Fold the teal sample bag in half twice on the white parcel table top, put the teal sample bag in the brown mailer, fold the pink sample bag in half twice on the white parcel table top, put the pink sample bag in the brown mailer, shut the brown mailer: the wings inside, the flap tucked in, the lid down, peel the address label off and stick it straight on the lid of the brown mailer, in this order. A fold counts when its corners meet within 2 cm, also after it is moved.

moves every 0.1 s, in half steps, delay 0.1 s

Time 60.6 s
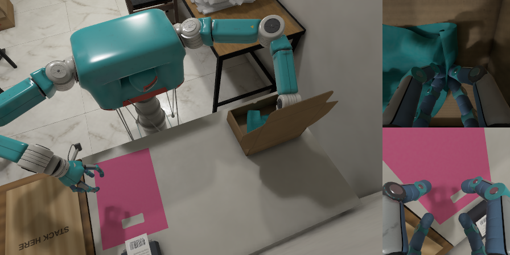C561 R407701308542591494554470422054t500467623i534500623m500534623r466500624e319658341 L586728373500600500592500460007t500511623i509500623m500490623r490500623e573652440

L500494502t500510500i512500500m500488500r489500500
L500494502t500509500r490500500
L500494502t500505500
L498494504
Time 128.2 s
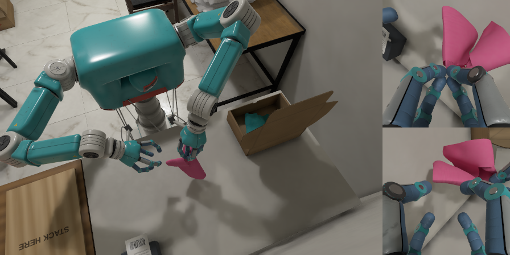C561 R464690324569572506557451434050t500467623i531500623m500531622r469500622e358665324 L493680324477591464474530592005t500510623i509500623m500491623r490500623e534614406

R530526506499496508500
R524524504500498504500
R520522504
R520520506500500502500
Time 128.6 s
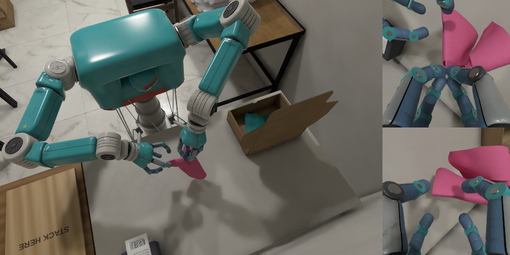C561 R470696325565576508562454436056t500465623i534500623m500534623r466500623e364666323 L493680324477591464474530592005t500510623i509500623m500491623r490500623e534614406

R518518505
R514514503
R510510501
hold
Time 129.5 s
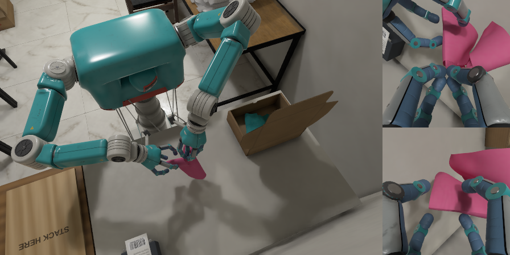C561 R475702326564576508562454436053t500467623i533500623m500533623r467500623e369668323 L493680324477591464474530592005t500510623i509500623m500491623r490500623e534614406

R506504498t500511500i488500500m500488500r512500500
R504504498t500511500i488500500m500488500r512500500
R504504500t500511500i489500500m500489500r511500500
R504502500t500510495i484500492m500483492r517500492
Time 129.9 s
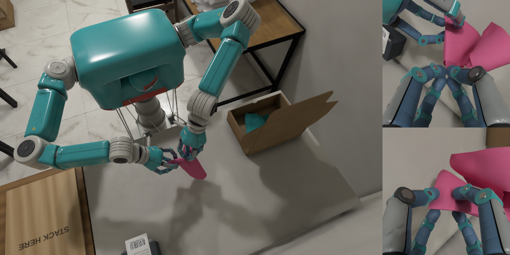C561 R476703325564576508562455436024t500481623i519500623m500519624r481500624e370669323 L493680324477591464474530592005t500510623i509500623m500491623r490500623e534614406

Rt500521487i470500478m500469478r531500478
Rt500524483i467500472m500466471r534500471
Rt500521486i470500476m500470476r529500476
hold
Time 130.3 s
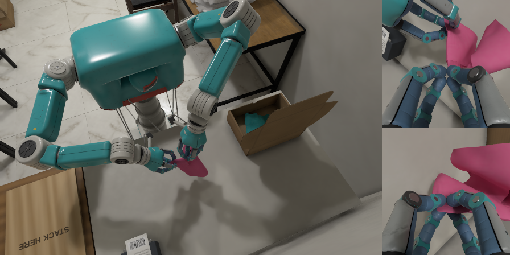C561 R477704325564576508562455436005t500490620i509500620m500508620r492500620e371670323 L493680324477591464474530592005t500510623i509500623m500491623r490500623e534614406

Rt500519487i471500478m500471477r528500477
Rm500472478r528500478
Rt500518488i472500479m500473479r527500479
hold
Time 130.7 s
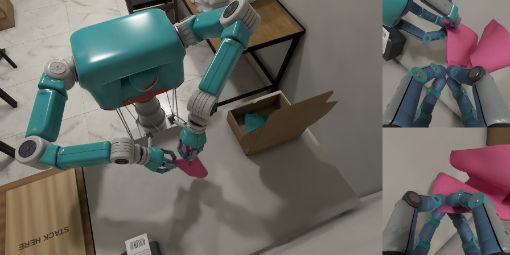C561 R477704325564576508562455436005t500490620i509500620m500508620r492500620e371670323 L493680324477591464474530592005t500510623i509500623m500491623r490500623e534614406

Rt500517488i474500480m500474480r526500480
Rt500517489i474500481m500475481r525500481
Rt500516490i475500482m500475482r525500482
Rr524500482
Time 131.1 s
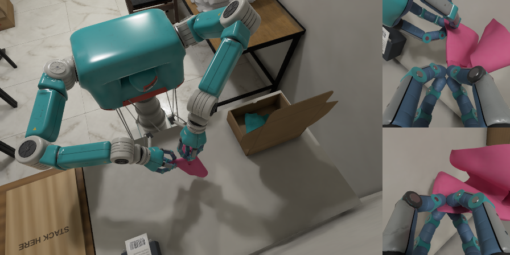C561 R477704325564576508562454436005t500490621i509500620m500509620r492500621e371670323 L493680324477591464474530592005t500510623i509500623m500491623r490500623e534614406

Ri475500483
Rt500515490i476500483m500476483r523500483
Rt500515491i477500484m500477484r523500484
Rt500514491m500478484r522500484
Ri478500485m500478485r522500485
Rr521500485
Rt500513492i479500486m500479486
Rr521500486
Rr520500486
R500496498498498506500 L500500500500506498500
R498494494497496510500m500480486 L500502500502512498500e499508492
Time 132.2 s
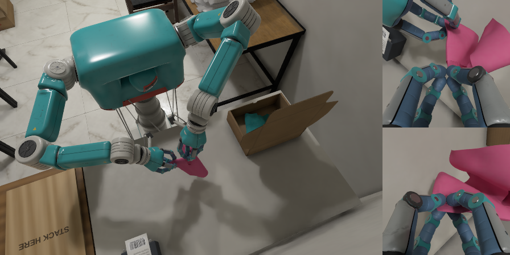C561 R476704325563578508563455437005t500490621i510500621m500509621r491500621e371669323 L493681324477591465476530592005t500510623i509500623m500491623r490500623e534614406

R495492490495492518500 L500506498502520498500
R493490487494490524500 L500508496502528496500
R493490485492490525500 L500510496502532496500
R493490483492488525500i479500487 L502512496504534496500
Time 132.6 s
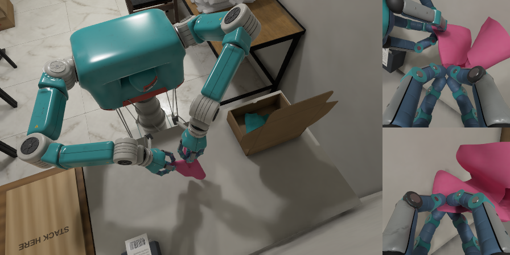C561 R475703321549587508574463443005t500490621i510500621m500509621r491500621e377664324 L493683323473592471495528596005t500510623i509500623m500491623r490500623e535619403

R493488483494488528500 L500512496504534496500
R493488483492488527500 L500512496502532496500
R493490485492488525500m500480487 L500510496502532496500e492522479
R491490485492488525500i480500487r520500487 L500510496504532494500
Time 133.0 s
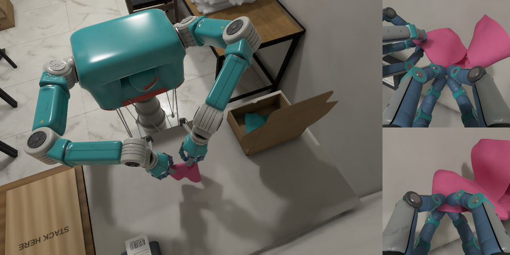C561 R473701318532594507584475452006t500490621i510500621m500509621r491500621e384659325 L494686322470593480517526595005t500510623i509500623m500491623r490500623e536624399

R491490485492490527500 L500510496504532494500
R495490486492490525500t500512493 L500512496502530496500
R497492490494490520500r519500487 L500508498502524498500
R495492492497494514500 L500504498502518498500
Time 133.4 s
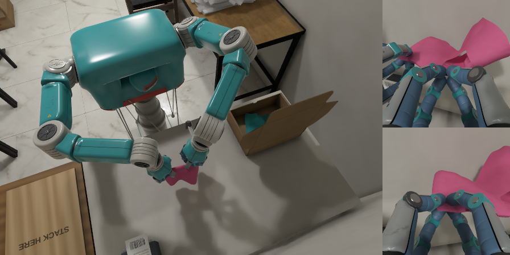C561 R472700314513599504591490460006t500490621i510500621m500509621r491500621e393654327 L494689321470595489539523589005t500510623i509500623m500491623r490500623e534630395

R496494496497498508500m500481487 L498500500500510498500
Ri481500488r519500488
Rm500481488
Rr518500488
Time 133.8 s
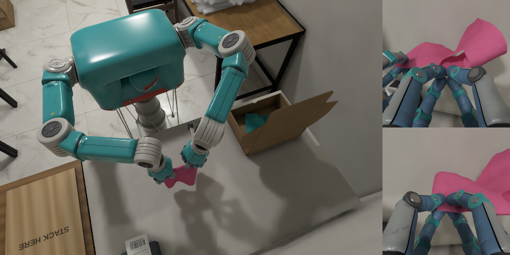C561 R471700313508600503592494462006t500490621i510500621m500509621r491500621e397653329 L494690321470595492545522586005t500510623i509500623m500491623r490500623e533632393

hold
Rt500511493
Rm500482488
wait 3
R498496502
Le506512496
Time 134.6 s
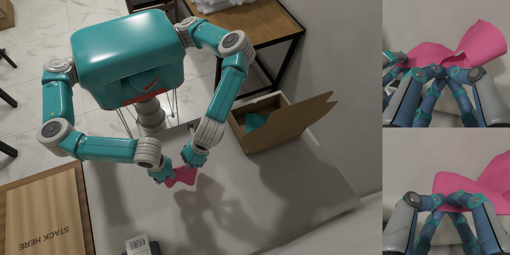C561 R471700313508600503592494462006t500490621i510500621m500509621r491500621e397653329 L494690321470595492545522586005t500510623i509500623m500491623r490500623e533632393

Le514526495
L498496500e519538493
Le517540493
Le515542493
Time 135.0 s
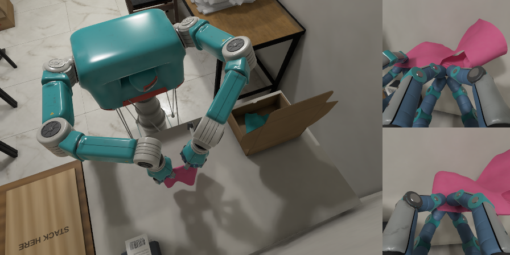C561 R471699313508600503592494462006t500490621i510500621m500509621r491500621e396653329 L494690321470595492545522587005t500510623i509500623m500491623r490500623e535636392

Le513544493
L498496502e510544495
Le507546492
L498496500e503546492
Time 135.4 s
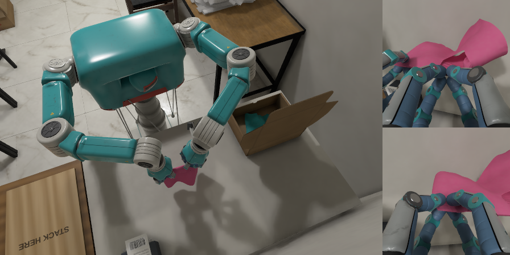C561 R471700313508600503592494462006t500490621i510500621m500509621r491500621e397653329 L494690321470595492545521587005t500510623i509500623m500491623r490500623e538646391

L498496500498502500500e503546492
R508498499e500502500 L508500499e502542494
R520500496500500502500e529494512 L520504496500500500500e502530498
R537500491498498504500 L539510491e506514502
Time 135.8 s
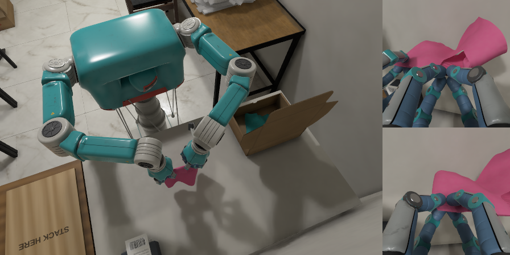C561 R472700313508600503592493462006t500490621i510500621m500509621r491500621e397653329 L495690320470595492546522586005t500510623i509500623m500491623r490500623e538655389

R551500486498500504500 L553516488
R547504484498500504500 L549520486
R533510483 L533526485
R506518480 L506530480
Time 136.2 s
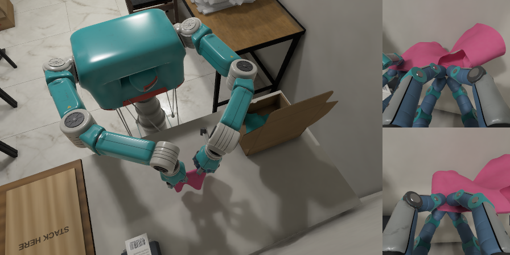C561 R482701309505600502593496462006t500490621i510500621m500509621r491500621e411653336 L505695317470595492545522586005t500510623i509500623m500491623r490500623e540658390

R480528478498500500500 L482534478498500500500
R462526477494500498500 L462530479494500498500
R451520480492500497500 L451522482492500497500
R443514483490500497500 L443516485490500497500
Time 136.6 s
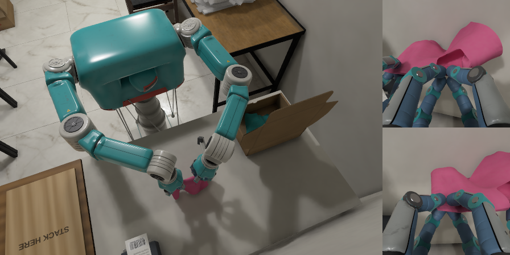C561 R476707304506600499593494463006t500490621i510500621m500509621r491500621e405656332 L499703312471595489546524586005t500510623i509500623m500491623r490500623e534663386

R441514485490500495500 L441512485488500497500
R443512487490500495500 L443512487488500497500
R442512491488500495500e424498478 L442512493488500497500
R442516497488500495500e425496482 L442514499486500497500
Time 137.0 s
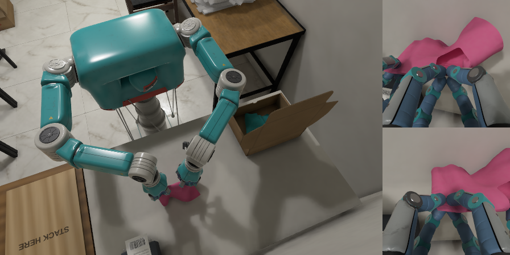C561 R465711301509599492592489463006t500490621i510500621m500509621r491500621e393657327 L488706309473595482546529584005t500510623i509500623m500491623r490500623e531664385

R444516502488500495500 L442516503486500497500e494506500
R445520508488500495500 L445518510486500497500e496506498
R445520514487500493500 L445518514484500497500e500506500
R442522518485502493500 L444522520484500497500e500510500
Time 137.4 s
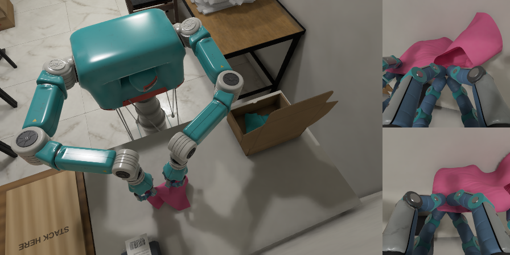C561 R451716302514597481591480465006t500490621i510500621m500509621r491500621e372657323 L474711310476593471547537580005t500510623i509500623m500491623r490500623e529666384

R444520520484500495500 L444518520484500497500
R446522522486500495500 L446520522484500497500
R446522522488500495500 L446522524484500497500
R446522524488500495500 L446522526486500497500
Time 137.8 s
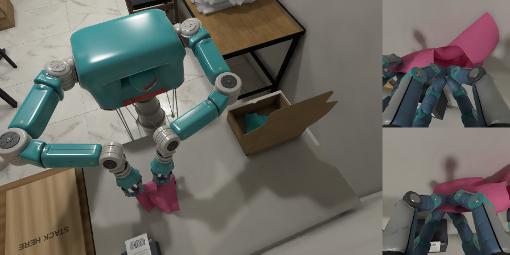C561 R440720305518594471590473467006t500490621i510500621m500509621r491500621e361658324 L464715313479590461548544576005t500510623i509500623m500491623r490500623e528668383

R448522526488500495500 L448520528488502497500
R448522528488500495500 L449520530488502497500
R450522528488500495500 L449520530490500497500
R450522528490500497500 L447520532490500497500
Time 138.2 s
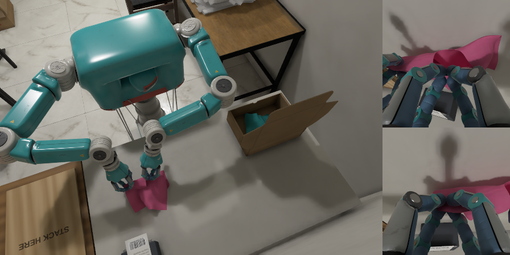C561 R429726310521590463589466470006t500490621i510500621m500509621r491500621e348661326 L453721318481586453550550571005t500510623i509500623m500491623r490500623e524671382

R450522528492500497500 L449520530490500497500
R448518526492500497500 L450518526492500497500
R444516520494500498500 L446516520494500500500
R443512512496500498500 L443510512494500500500
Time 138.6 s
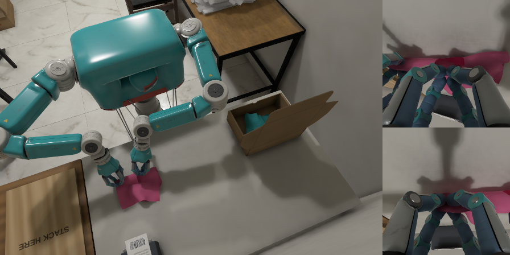C561 R417730316524587457588462472006t500490621i510500621m500509621r491500621e337663330 L441726324483583447551553568005t500510623i509500623m500491623r490500623e517674380

R442508503 L441506505e445502490
R448504500 L448504502
R460502499 L462502499
R478500500 L480500500
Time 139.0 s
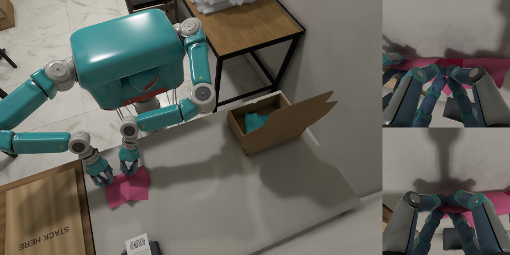C561 R405733317524587456588461473006t500490621i510500621m500509621r491500621e324661337 L429728325483582446551554567005t500510623i509500623m500491623r490500623e505676378

L492498501
hold
L500496500
hold
Lt500502500i502500500m500498500r498500500
L500494502t500510501i510500501m500489501r490500501
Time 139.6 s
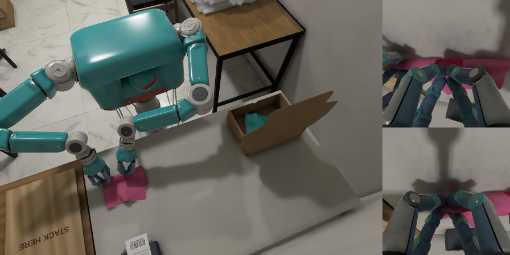C561 R404733317524587456588462473006t500490621i510500621m500509621r491500621e323661338 L428728324483582446551554567005t500510623i509500623m500491623r490500623e504676378

Lt500517500i518500500m500482500r483500500
L500494502t500516500i517500500m500483500r484500500
L500494504
L498494504m500494500
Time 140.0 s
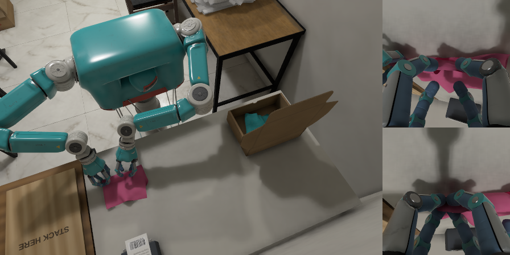C561 R404733317524587456588462473006t500490621i510500621m500509621r491500621e323661338 L428727325483582446551554567040t500527623i526500623m500474623r474500623e504675378

L498494504
L498492504
L500490504
L502490504
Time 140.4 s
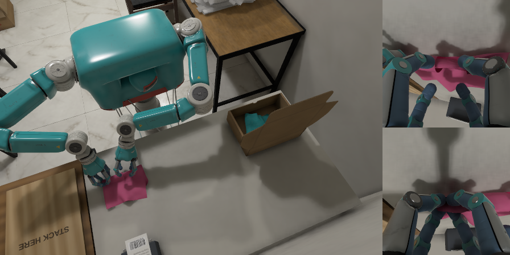C561 R404733317524587456588462473006t500490621i510500621m500509621r491500621e323661338 L427726325483582446551554567043t500528623i528500623m500472623r472500623e504675378

L504482506
L508470507
L513458509
R500496500498500500500 L519448514500498500500
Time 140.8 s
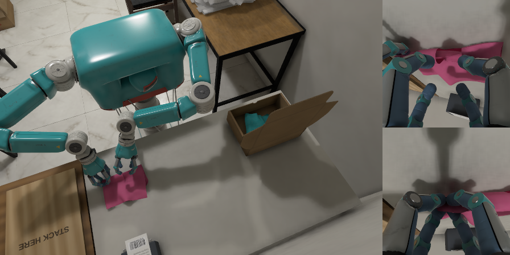C561 R404733317524587456588462473006t500490621i510500621m500509621r491500621e323661338 L429720327483582446551554567043t500528623i528500623m500472623r472500623e506672378

R504488496498498504500 L525440516500492506500
R510478495497494510500 L528440520501488512500e538472505
R519466491495492518500e534478481 L534444527500480520500e524480504
R525454488492488521500 L538448531500470528500
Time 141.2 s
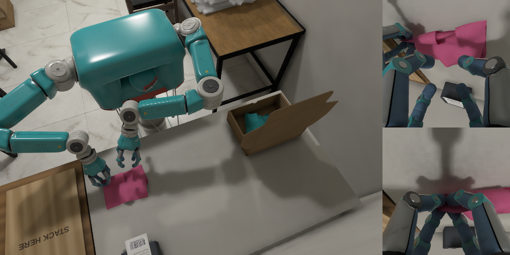C561 R406730315521587455591466476006t500490621i510500621m500509621r491500621e325660337 L434709330482581445542557570043t500528623i528500623m500472623r472500623e512667378

R529444484492486527500 L539452533499466534500
R532440480492484529500 L538454531499464536500
R536438477489484533500 L532456525499462536500
R536436475489484535500 L525462518499462534500
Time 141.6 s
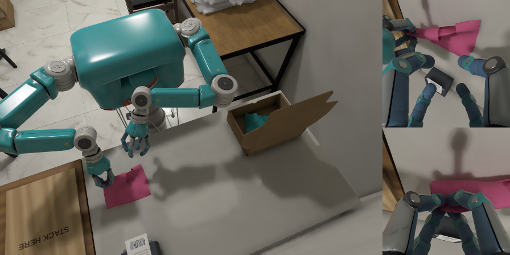C561 R412718311508587452598484488006t500490621i510500621m500509621r491500621e336654331 L443699337477575438507564576043t500528623i528500623m500472623r472500623e524669382

R538432473489482537500 L515470509499464532500
R541430469487482539500 L508474503499468532500
R543430467487482541500 L500476498500470530500
R543430465487482541500e582456499 L497480492500470530500e490514497
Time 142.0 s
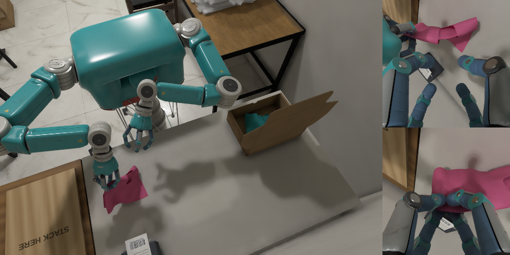C561 R420704304490582444599513502006t500490621i510500621m500509621r491500621e353646327 L446693338476569432471562573043t500528623i528500623m500472623r472500623e528673384

R539428463485482539500e576456506 L489484487500472526500
R537430459483482537500 L483486485500478520500
R536432455481480533500 L475490484499488512500
R532434450480478528500 L471494482500494506500
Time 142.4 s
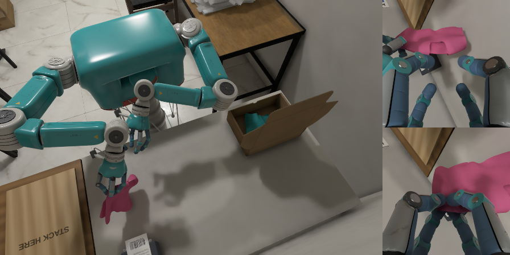C561 R430687293475569431588545513006t500490621i510500621m500509621r491500621e372635328 L442690334477565427447554565043t500528623i528500623m500472623r472500623e523676382

R526444456480480523500 L471496482
R519458467485486517500 L475498486
R512474481491492509500 L485498493
hold
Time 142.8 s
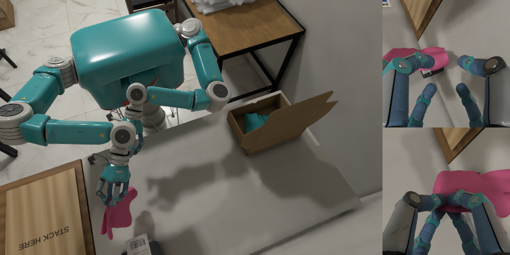C561 R434678285475558422580558517006t500490621i510500621m500509621r491500621e376633330 L438690331477565427446554565043t500528623i528500623m500472623r472500623e518676381

hold
hold
hold
hold
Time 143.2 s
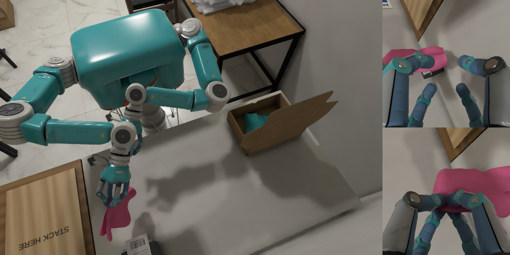C561 R435677285475557422580558517006t500490621i510500621m500509621r491500621e377632330 L437690331477564427446554565043t500528623i528500623m500472623r472500623e518676381

hold
hold
R500498502
hold
